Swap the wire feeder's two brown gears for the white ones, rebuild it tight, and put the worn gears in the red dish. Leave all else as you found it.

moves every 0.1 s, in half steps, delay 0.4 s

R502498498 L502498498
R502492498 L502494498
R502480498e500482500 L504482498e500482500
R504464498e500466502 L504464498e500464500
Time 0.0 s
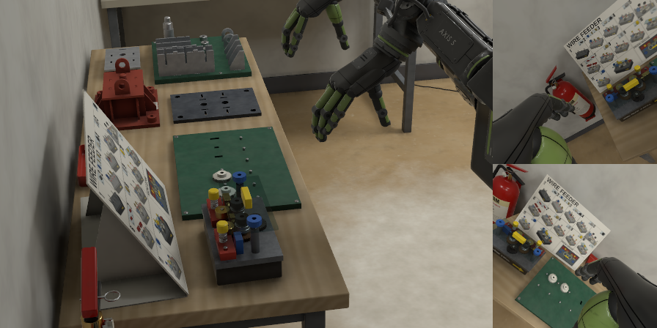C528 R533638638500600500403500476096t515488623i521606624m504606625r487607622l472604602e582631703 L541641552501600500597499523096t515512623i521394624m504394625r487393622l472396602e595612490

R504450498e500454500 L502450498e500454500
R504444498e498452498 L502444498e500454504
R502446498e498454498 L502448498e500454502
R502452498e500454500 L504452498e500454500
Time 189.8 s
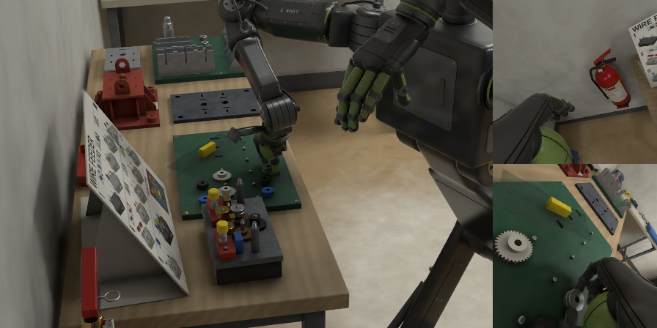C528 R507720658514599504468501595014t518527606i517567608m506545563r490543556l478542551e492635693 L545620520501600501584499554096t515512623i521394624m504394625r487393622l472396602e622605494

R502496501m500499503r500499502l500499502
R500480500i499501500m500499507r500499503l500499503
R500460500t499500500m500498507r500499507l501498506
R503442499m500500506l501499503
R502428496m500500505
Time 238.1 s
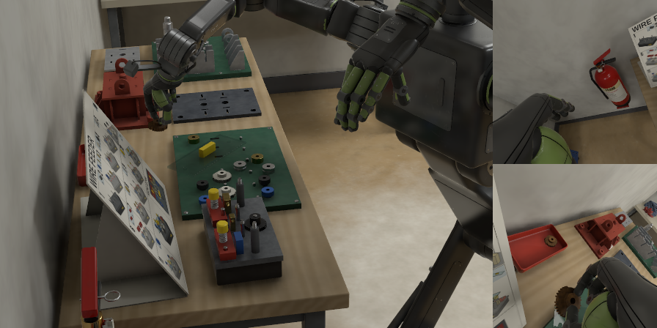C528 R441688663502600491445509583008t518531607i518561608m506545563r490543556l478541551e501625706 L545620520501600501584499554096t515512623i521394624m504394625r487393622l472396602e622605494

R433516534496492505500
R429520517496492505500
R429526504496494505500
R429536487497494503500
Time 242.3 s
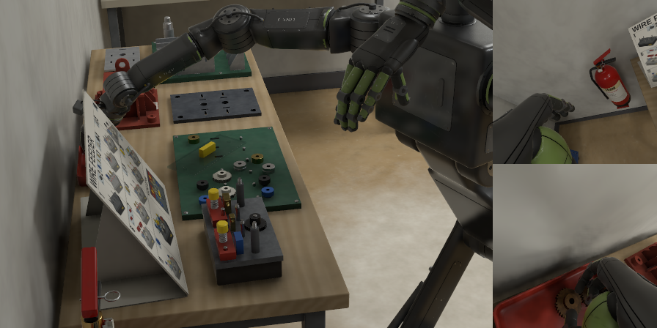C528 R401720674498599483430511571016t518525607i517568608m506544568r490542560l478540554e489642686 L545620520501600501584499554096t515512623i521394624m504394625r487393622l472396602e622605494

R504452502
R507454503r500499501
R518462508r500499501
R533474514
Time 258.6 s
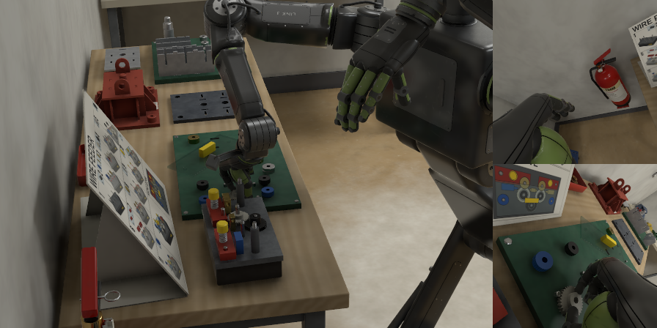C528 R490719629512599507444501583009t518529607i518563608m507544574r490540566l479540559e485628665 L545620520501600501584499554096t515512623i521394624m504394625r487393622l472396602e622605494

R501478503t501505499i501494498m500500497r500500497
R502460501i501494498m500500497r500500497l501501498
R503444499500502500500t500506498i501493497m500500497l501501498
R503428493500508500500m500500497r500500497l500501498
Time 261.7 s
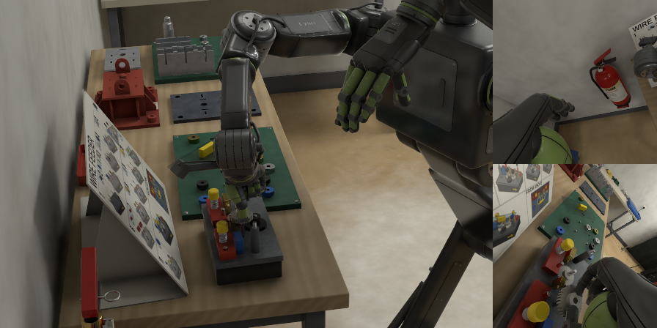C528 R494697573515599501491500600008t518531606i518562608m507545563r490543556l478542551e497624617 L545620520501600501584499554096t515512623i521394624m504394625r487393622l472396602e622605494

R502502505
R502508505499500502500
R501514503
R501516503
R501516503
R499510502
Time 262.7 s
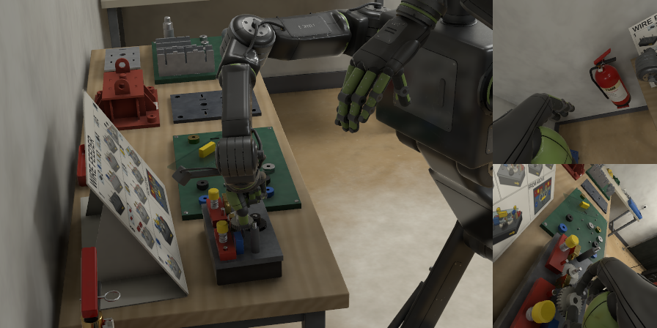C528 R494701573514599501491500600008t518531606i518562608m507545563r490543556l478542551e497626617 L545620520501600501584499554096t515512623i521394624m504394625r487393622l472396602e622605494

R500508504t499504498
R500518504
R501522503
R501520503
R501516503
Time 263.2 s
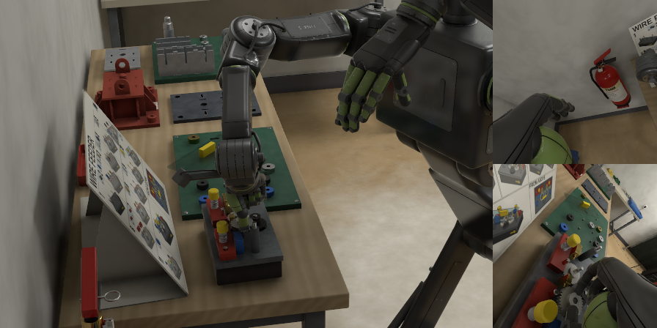C528 R494702573514599501491501600008t518531606i518562608m507545563r490543556l478542551e497627617 L545620520501600501584499554096t515512623i521394624m504394625r487393622l472396602e622605494

R501510503
Rt499502499i501494497
Rt499500500i501496498m500500501r500499501l501500501
Rm500500502r500499502l501499502
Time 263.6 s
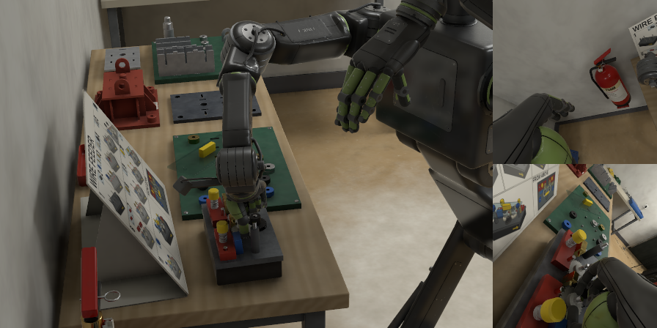C528 R494707573514599501491501600008t517531606i518562608m507545563r490543556l478542551e497630616 L545620520501600501584499554096t515512623i521394624m504394625r487393622l472396602e622605494

Rt500501499m500499503r500499503
Rm500500502r500500501
Rt500501500i500499500m500500499r500500499l500501499
Rt500499500i500501500
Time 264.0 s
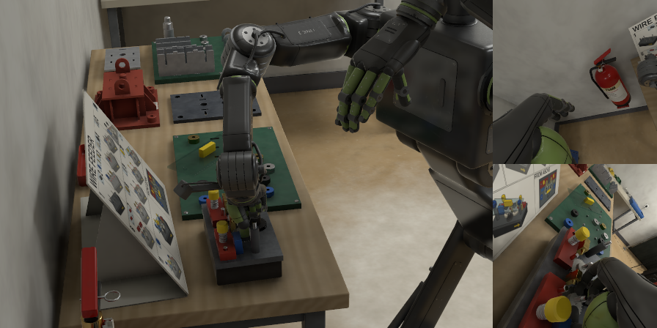C528 R494708573514599501491501600008t517530607i518562608m507545563r490543556l478542551e497630616 L545620520501600501584499554096t515512623i521394624m504394625r487393622l472396602e622605494

Rt500496501i500503500
Rt499495500i499505500
hold
hold
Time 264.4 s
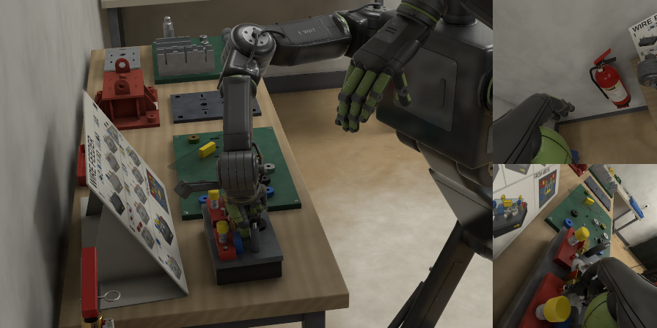C528 R494708573514599501491501600009t517530607i518562608m507545564r490542557l478541552e497630616 L545620520501600501584499554096t515512623i521394624m504394625r487393622l472396602e622605494

hold
R500496504i500501499
R500480504
R501458503
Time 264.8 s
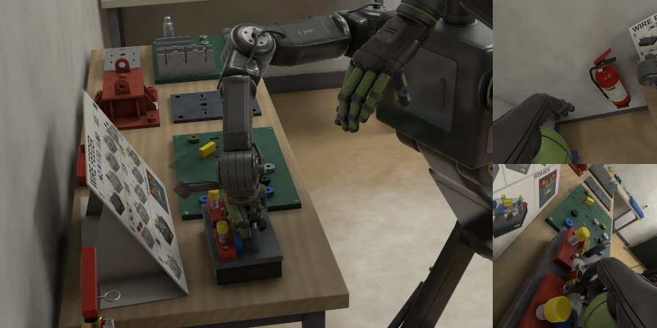C528 R494708573514599501491501600016t516525607i517567608m507545563r490542557l478542551e497630616 L545620520501600501584499554096t515512623i521394624m504394625r487393622l472396602e622605494

R501438503e503462503
R500430504501500498500t501500499m500499504r500499502l501498502e505458504
R500434509t501501499m500500506r500499504l500499503
R499446517m500500506l500498505
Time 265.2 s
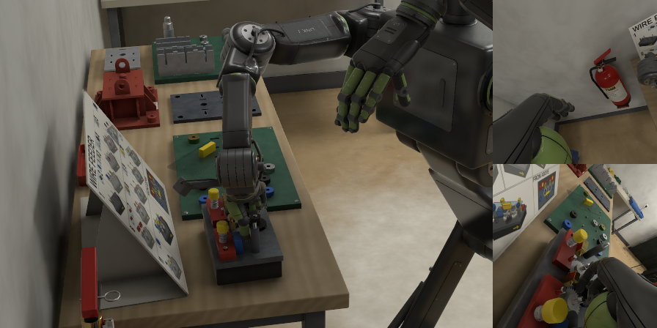C528 R494703573514599500491501600017t516525607i517568608m507545563r490542557l478542551e497628617 L545620520501600501584499554096t515512623i521394624m504394625r487393622l472396602e622605494

R493458536m500500506r500497504l500499503
R485470561501500498500m500499505r500499505l500500502
R476478586499498497500l500500502
R472486605500498496500r500501503
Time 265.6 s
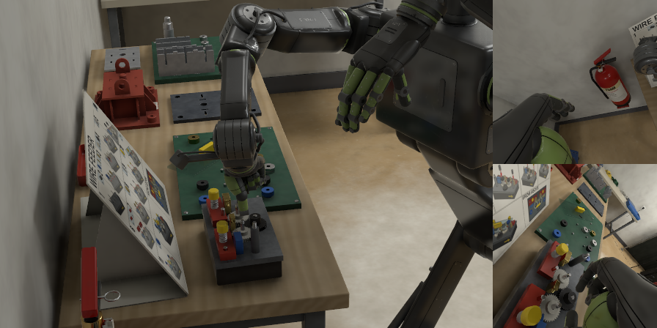C528 R494690575514599501491500600016t517526606i517568607m507544569r490541560l478540554e497619619 L545620520501600501584499554096t515512623i521394624m504394625r487393622l472396602e622605494

R470492620
R468496630502500496500l501500502e479486613
R467498632502500494500e489490617
R465500631e496498616
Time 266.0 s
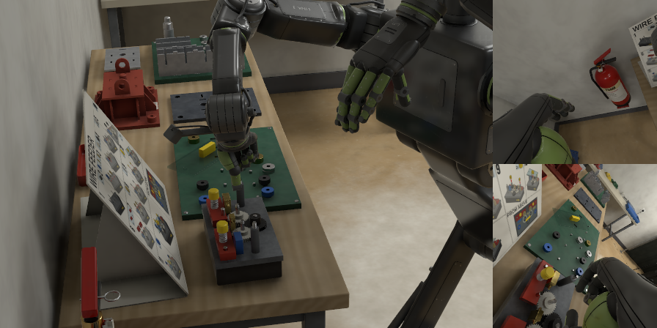C528 R489685591516599500490501600015t517526606i517568607m507543574r490540565l478540557e491614636 L545620520501600501584499554096t515512623i521394624m504394625r487393622l472396602e622605494

R465504631502498496500e504506617
R467504632502498496500e512510614
R467506632502498494500e520516611
R465508631e526524607
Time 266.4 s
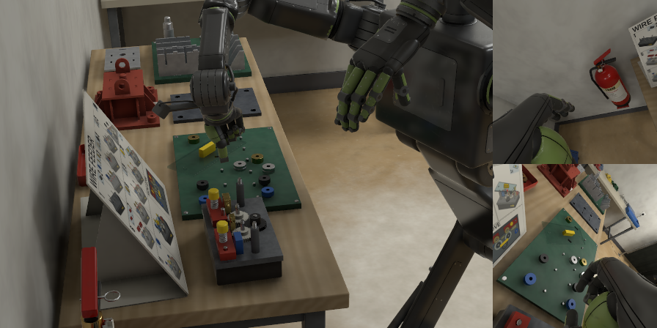C528 R482685619519598501490501600015t517526606i517568607m507543574r490540566l479539559e488612662 L545620520501600501584499554096t515512623i521394624m504394625r487393622l472396602e622605494

R465512631502498496500e532528601
R468514630502498496500e537530595
R468518630503500497500e540534585
R467522627503500497500e541546577
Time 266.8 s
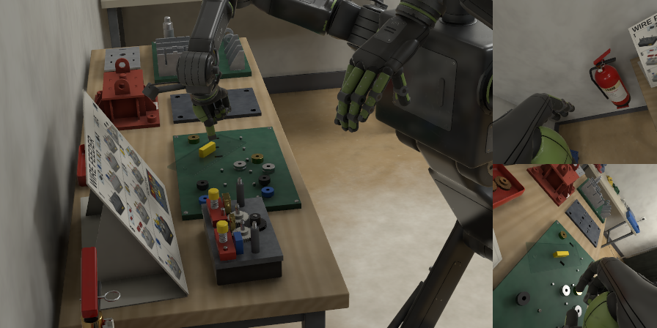C528 R474687646522598501489502599015t517526606i517568607m507543574r490540566l479539559e492615687 L545620520501600501584499554096t515512623i521394624m504394625r487393622l472396602e622605494

R468530619e540556568
R470536614503498499500e537556555
R476542596503498499500e529544539
R480550581503500499500e518532523
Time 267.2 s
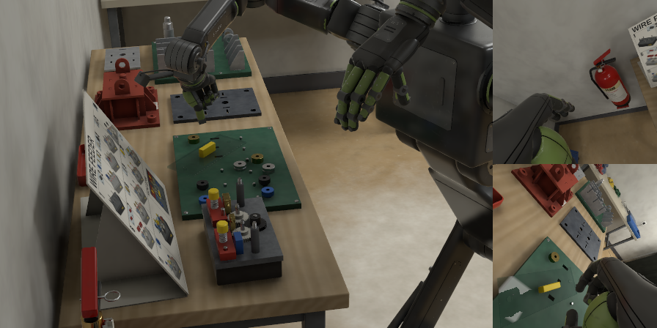C528 R467691674525597501488502599015t517526606i517568607m507543574r490540566l479539559e501623706 L545620520501600501584499554096t515512623i521394624m504394625r487393622l472396602e622605494

R485554555e505522509
R490556533502500501500
R496550514
R501536503
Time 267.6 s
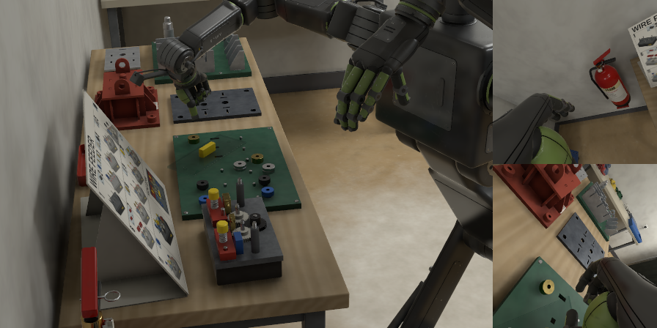C528 R461701695527596502487502599015t517526606i517568607m507543574r490540566l479539559e508633716 L545620520501600501584499554096t515512623i521394624m504394625r487393622l472396602e622605494

R502518501
R502504501
hold
hold
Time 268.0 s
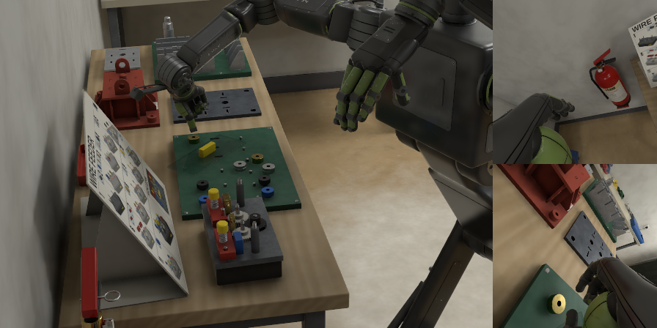C528 R460712699527596502487501599015t517526606i517568607m507543574r490540566l479539559e507635715 L545620520501600501584499554096t515512623i521394624m504394625r487393622l472396602e622605494

hold
hold
R503496497
R504496495
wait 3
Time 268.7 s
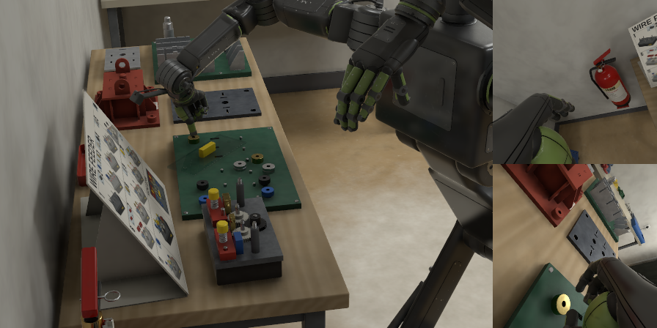C528 R459713699527596502488501599015t517526606i517568607m507543574r490540566l479539559e507635714 L545620520501600501584499554096t515512623i521394624m504394625r487393622l472396602e622605494

R503508499t500497500i500502500
R505516498
R504520500500498500500i500502500
R503520499e493510495
R503518499500500500500e493508495
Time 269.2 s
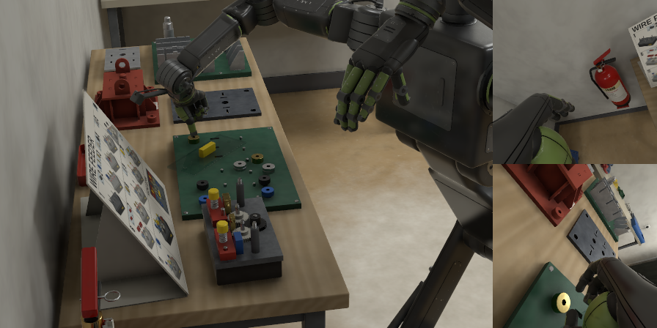C528 R460713698527596502488501599015t517526606i517568607m507543574r490540566l479539559e506635714 L545620520501600501584499554096t515512623i521394624m504394625r487393622l472396602e622605494

R503514499e495506496
R502506501
hold
R503498499
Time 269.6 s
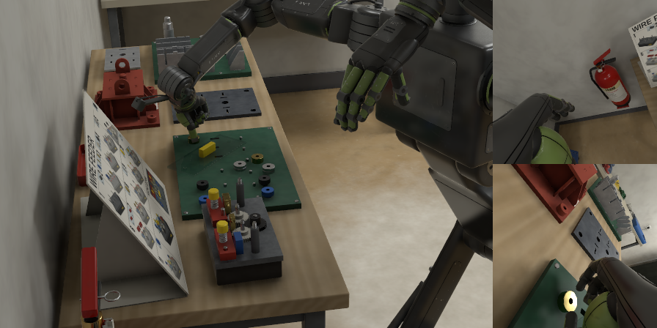C528 R460718698527596502487501599019t517523606i517570608m507543574r490540566l479539559e505637713 L545620520501600501584499554096t515512623i521394624m504394625r487393622l472396602e622605494

hold
Rt500505500i500495500
hold
Ri500495500
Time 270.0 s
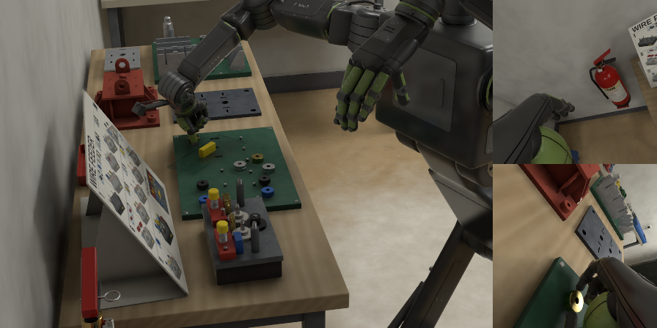C528 R460720698527596502487501599019t517523606i517571608m507543574r490540566l479539559e505637713 L545620520501600501584499554096t515512623i521394624m504394625r487393622l472396602e622605494

Rt500498500i500499500
Rt500501499i500497499m500500499r500500499l500500499
Rt500504498i501495497m500500497r500500497l500500497
R503494499t500506498
R503480499t501506499i501494498m500500497r500500497
R502464501m500500497r500500497l501501498
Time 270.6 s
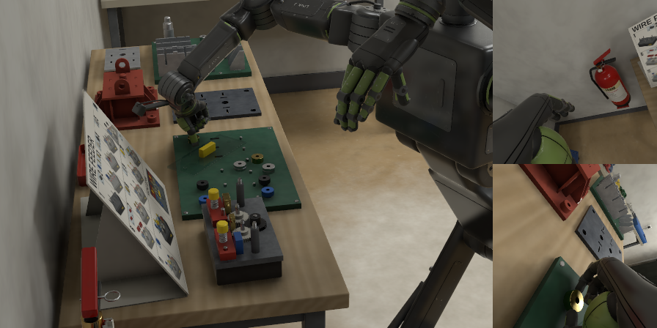C528 R460720698527596502487501599015t517525606i517567608m507543574r490540566l479540559e505637713 L545620520501600501584499554096t515512623i521394624m504394625r487393622l472396602e622605494

R502444501500494500500m500500497l501501498
R503428497500486500500t500506498i501494498m500500497r500500497l501501498
R505424483502480501500m500500497r500500497l500500498
R509428465502472501500
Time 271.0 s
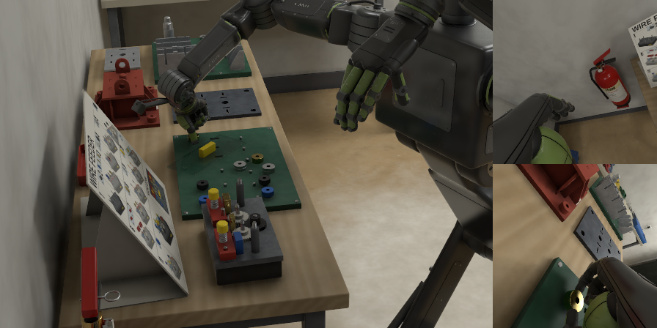C528 R460716698527596502487501599013t517527606i517566607m507543570r490540562l479540556e506637714 L545620520501600501584499554096t515512623i521394624m504394625r487393622l472396602e622605494

R515436435501462498500i501493497m500500497r500501498l500500498
R520444408501452498500
R524454384500440500500
R526462374500434500500m500501499r499501499l500501499
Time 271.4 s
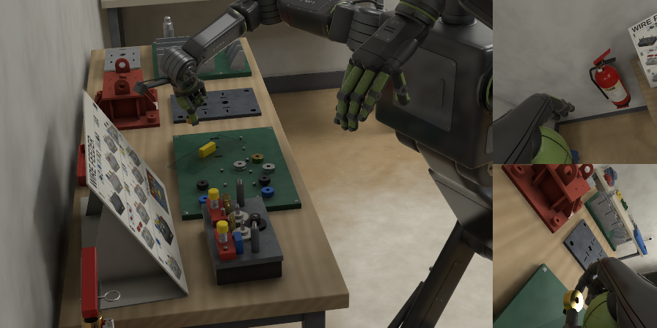C528 R460701695526596507472501596013t517527606i517566608m507543566r491540559l479540553e510636718 L545620520501600501584499554096t515512623i521394624m504394625r487393622l472396602e622605494

R529470367500426500500e460472452
R531478368501424498500e458466445
R532482366501422498500m500501499r500501499
R532486366500420500500
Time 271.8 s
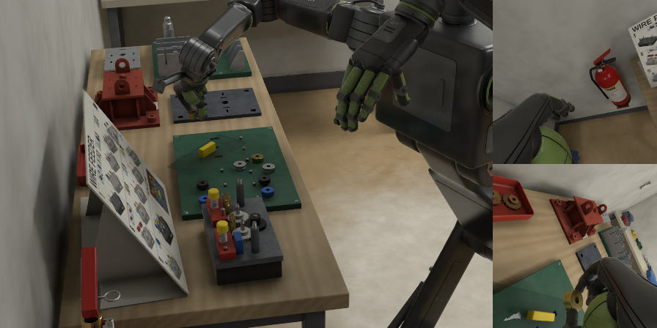C528 R465692673521596517435500576013t517527606i517566608m507544564r490541557l479541552e505633713 L545620520501600501584499554096t515512623i521394624m504394625r487393622l472396602e622605494

R530488365498418499500
R531492367498420499500
R532494366498422499500
R529496367500426500500
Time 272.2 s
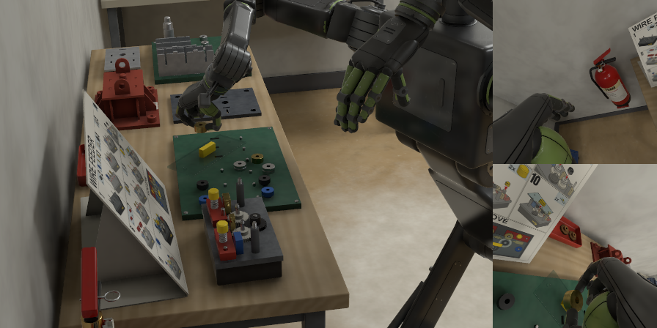C528 R471688645507596527404499528014t517527606i517566608m507545563r490542556l478542551e496626700 L545620520501600501584499554096t515512623i521394624m504394625r487393622l472396602e622605494

R528498370500430500500e478482421
R527500377498436499500e483486423
R525502393498450499500e486494431
R519506410498460499500e490502443
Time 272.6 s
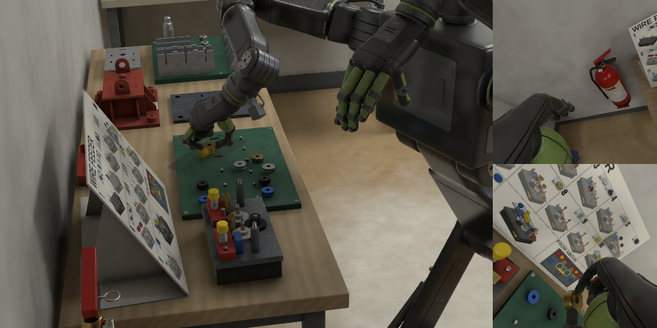C528 R477687617492596528404500471014t517527606i517566608m507545562r490542556l478542551e490623684 L545620520501600501584499554096t515512623i521394624m504394625r487393622l472396602e622605494

R513512434498470499500e493504460
R508520456498480499500
R503532477498486499500
R501542494498488499500
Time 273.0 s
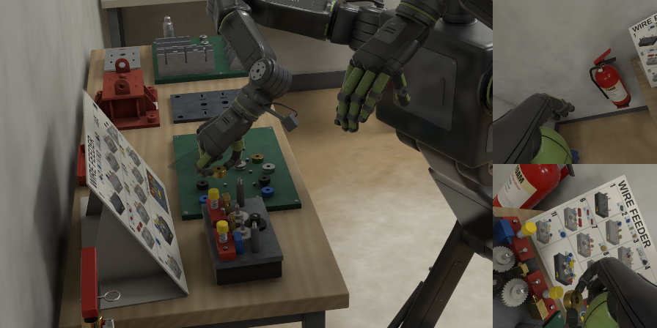C528 R482688593482596523423501437014t517527606i517566608m507545562r490542556l478542551e486620669 L545620520501600501584499554096t515512623i521394624m504394625r487393622l472396602e622605494

R499542502
R500534504
R501518503
hold
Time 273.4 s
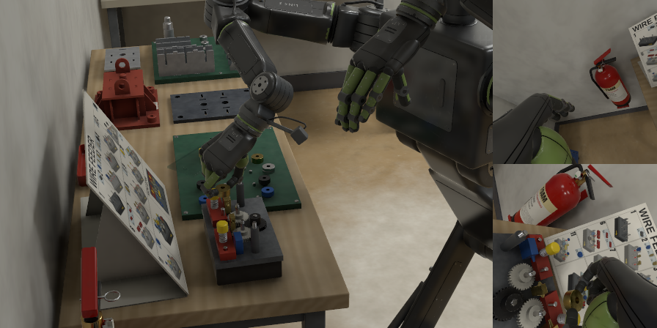C528 R483694586480596520431501427014t517527606i517566608m507545562r490542556l478542551e485624664 L545620520501600501584499554096t515512623i521394624m504394625r487393622l472396602e622605494

hold
hold
hold
hold
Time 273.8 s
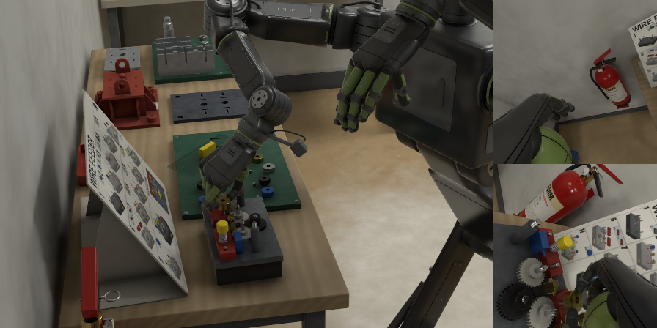C528 R483699587480596520432501427014t517527606i517566608m507545562r490542556l478542551e485627664 L545620520501600501584499554096t515512623i521394624m504394625r487393622l472396602e622605494

R500498504
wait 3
R500498504498498499500
R502502505
R502508505
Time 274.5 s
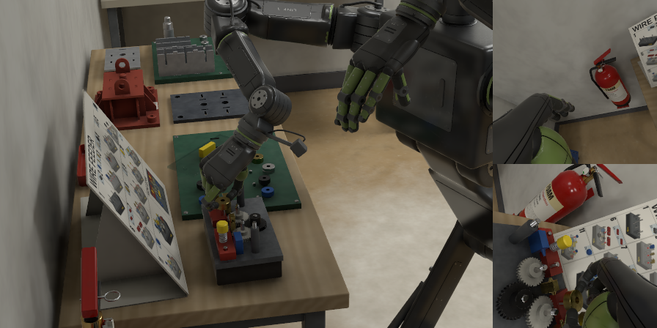C528 R483699587480596520432501427014t517527606i517566608m507545562r490542556l478542551e485627665 L545620520501600501584499554096t515512623i521394624m504394625r487393622l472396602e622605494

R501514503
R499518502
R499518502
R499512502
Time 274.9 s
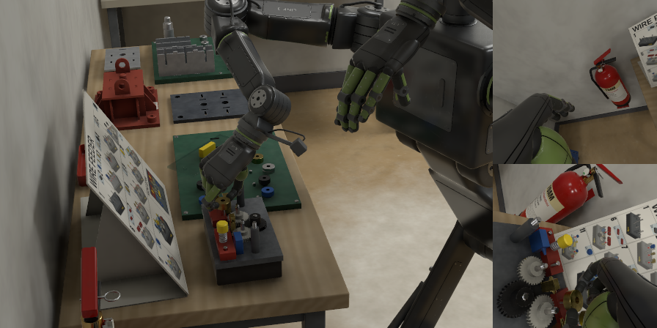C528 R483700587480596519432500426014t517527606i517566608m507545562r490542556l478542551e485627666 L545620520501600501584499554096t515512623i521394624m504394625r487393622l472396602e622605494

R502508501
hold
hold
R501500503
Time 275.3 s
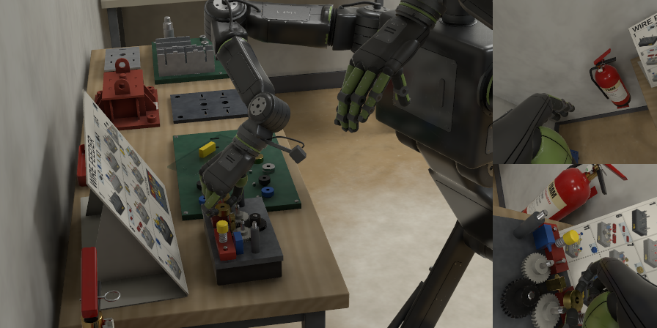C528 R482704587480596519432501426014t517527606i517566608m507545562r490542556l478542551e485630665 L545620520501600501584499554096t515512623i521394624m504394625r487393622l472396602e622605494

hold
Rt501504499i501495498
Rt500501500i500498500
Rt500499500i500501500
Rt500496501i500503500
Rt500495501i500503499
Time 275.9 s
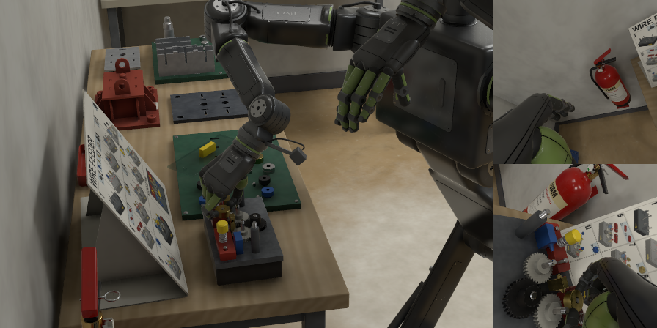C528 R483704587480596519432501426013t517527606i517566608m507545562r490542556l478542551e485630665 L545620520501600501584499554096t515512623i521394624m504394625r487393622l472396602e622605494

Rt500496500
hold
hold
R501496503
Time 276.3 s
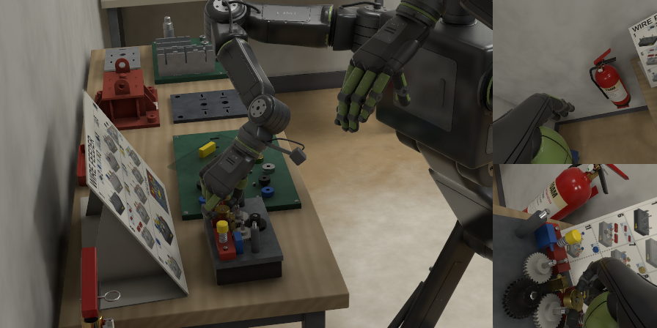C528 R483704587480596519432501426017t516525606i517569608m507545562r490542556l478542551e485630665 L545620520501600501584499554096t515512623i521394624m504394625r487393622l472396602e622605494

R501482503
R501462503500502500500t500499501i500501500m500500501r500500501
R502444501498508499500t500500501m500499505r500498503l500498504
R502434501498516499500m500499506r500498506l500499503
R501440503500520500500m500500506r500499504l500498506
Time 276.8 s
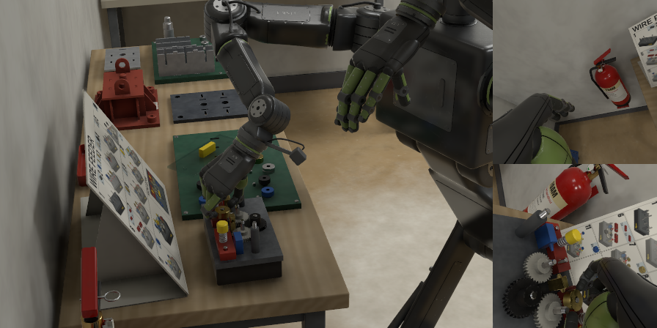C528 R483703587480596519432501426020t516523606i517570608m507545562r490542556l478542551e485629665 L545620520501600501584499554096t515512623i521394624m504394625r487393622l472396602e622605494

R501450507500524500500m500500506r500500503
R504464521498528499500m500500505r500500502l501499504
R509474541498532499500m499499504r500500502
R514484563498540499500r500500502e504484521
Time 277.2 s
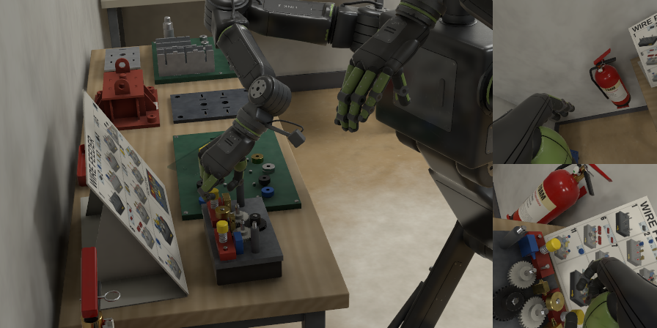C528 R483691588482596520426500433020t516523607i517571608m507544568r490540561l478540555e486623665 L545620520501600501584499554096t515512623i521394624m504394625r487393622l472396602e622605494

R518490580496554498500m500500501r500500502l500500501
R521496598496572498500r500500502
R522500610496584498500e506492531
R523504617496594498500e512468532
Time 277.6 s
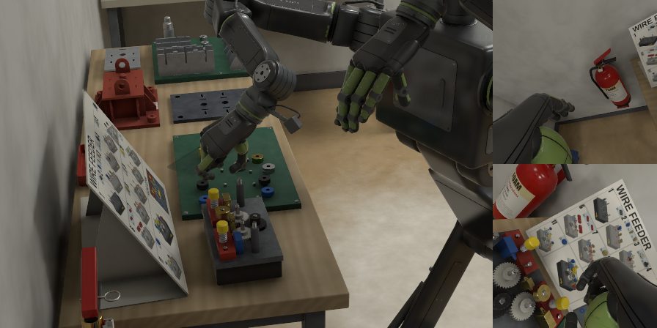C528 R484686595488597523412500453020t516523607i517571608m506543574r490540564l479539559e486620667 L545620520501600501584499554096t515512623i521394624m504394625r487393622l472396602e622605494

R524504621496600498500e519458537
R526508622496602500500e519480552
R526512622497602503500e517512571
R527520625497602501500e523532588
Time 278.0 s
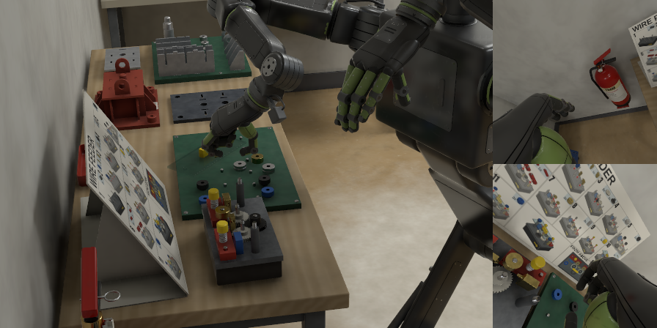C528 R489686618503598522401501511020t516523607i517571608m506544574r490540566l479539560e488617674 L545620520501600501584499554096t515512623i521394624m504394625r487393622l472396602e622605494

R526526622497598501500
R526536616499592502500
R525544604501582503500
R523552584501568503500
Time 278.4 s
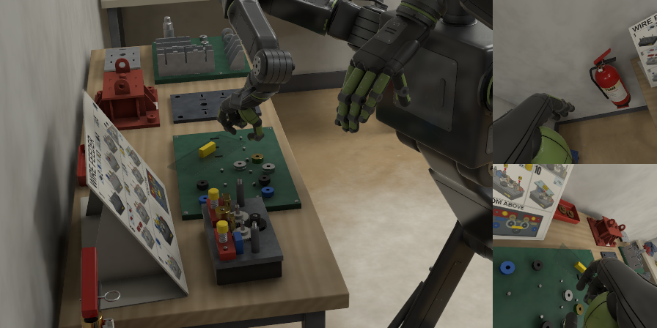C528 R494688643515598511434501575020t516523607i517571608m506544574r490540566l479539560e493617690 L545620520501600501584499554096t515512623i521394624m504394625r487393622l472396602e622605494

R518558564501556503500
R510562542501544503500
R507560525501534503500
R504550511501518503500e497518501
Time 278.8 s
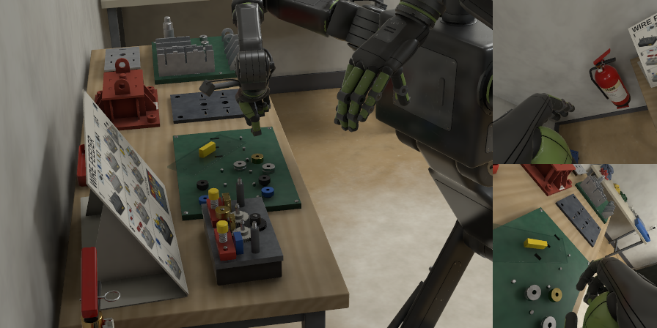C528 R499697664516599500489502599020t516523607i517571608m506544574r490540566l479539560e503629710 L545620520501600501584499554096t515512623i521394624m504394625r487393622l472396602e622605494

R503536503500506500500e495514496
R503518499
hold
hold
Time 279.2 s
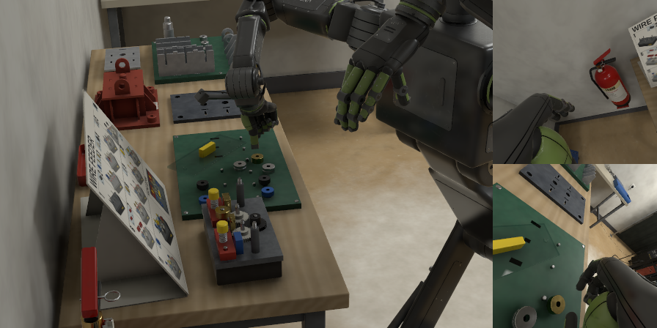C528 R500710670514599497515501599020t516523607i517571608m506544574r490540566l479539560e505634713 L545620520501600501584499554096t515512623i521394624m504394625r487393622l472396602e622605494

R502498501
R502500501
R501508498
R501516498
